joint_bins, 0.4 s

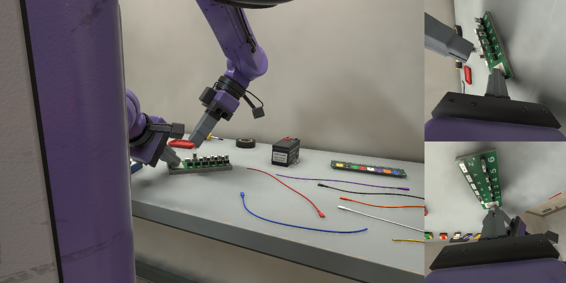R joints 118 0 -37 83 -141 94 4, 525 -343 76, 3 57 -82, -100 7 0, 3. L joints 72 -16 80 56 -126 -40 146, 536 -289 26, 49 -59 -64, -41 50 -77, 0. Torso joints 735. Camera -106 -162 236, 92 -32 -25, -33 -95 1

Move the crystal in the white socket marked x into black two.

119 130 130 124 134 122 127 0 128 128 128 128 128 128 128 0 128
